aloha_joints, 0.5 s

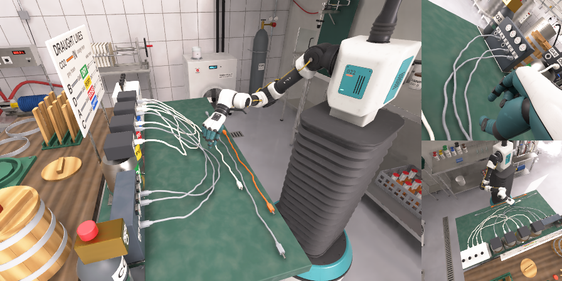R joints 0 42 119 46 -57 -5, 483 -316 907, 27 5 -96, 88 40 27, 15, tips 15 26 124, 16 68 125, 6 44 74, -10 41 66, -21 39 59. Torso joints 344. Base. Camera 941 299 1444, -49 -67 -56, -80 59 -1
[-0.001, 0.741, 2.085, 0.796, -0.986, -0.088, 0.16, 0.015, 0.026, 0.124, 0.016, 0.068, 0.125, 0.006, 0.044, 0.074, -0.010, 0.041, 0.066, -0.021, 0.039, 0.059, 0.344, 0.000, 0.000, 0.000]

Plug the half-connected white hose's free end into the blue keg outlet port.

[-0.003, 0.749, 2.080, 0.804, -0.976, -0.089, 0.16, 0.015, 0.026, 0.124, 0.016, 0.068, 0.125, 0.006, 0.044, 0.073, -0.010, 0.041, 0.066, -0.021, 0.039, 0.059, 0.344, 0.017, 0.083, 0.000]
